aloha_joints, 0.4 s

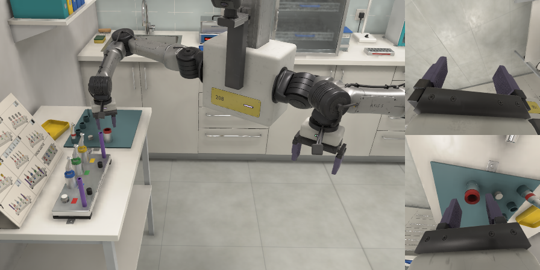R joints 73 98 -86 128 84 -78 -22, 308 -474 84, 0 0 -100, 79 -61 0, 50. L joints 141 73 -123 116 110 -99 41, 399 398 303, 0 0 -100, 0 -100 0, 94. Torso joints 327. Base. Camera 1210 562 851, -72 -45 -53, -54 84 2
[2.469, 1.270, -2.141, 2.027, 1.919, -1.732, 0.712, 1.00, 1.275, 1.718, -1.506, 2.237, 1.464, -1.362, -0.379, 0.54, 0.327, 0.000, 0.000, 0.000]

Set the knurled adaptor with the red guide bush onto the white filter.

[2.469, 1.270, -2.141, 2.027, 1.919, -1.732, 0.712, 1.00, 1.215, 1.690, -1.560, 2.213, 1.397, -1.270, -0.361, 0.54, 0.327, 0.000, 0.000, 0.000]
